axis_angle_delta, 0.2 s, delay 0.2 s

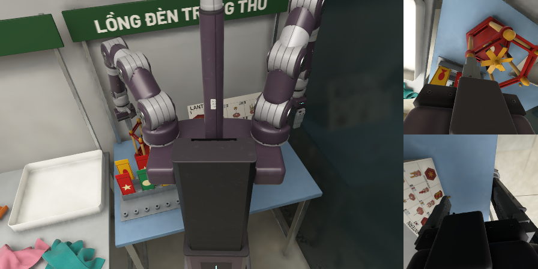R 260 -310 379, 0 0 -100, -93 -38 0, 94. L 397 439 211, 0 -1 -100, 50 -86 0, 0. Base. Camera -637 -10 1140, 72 6 -69, 4 -100 -5

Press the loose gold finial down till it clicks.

right position: 0.0 -0.1 0.0
left position: 0.0 -0.1 -1.3
base: 0.0 0.0 0.0
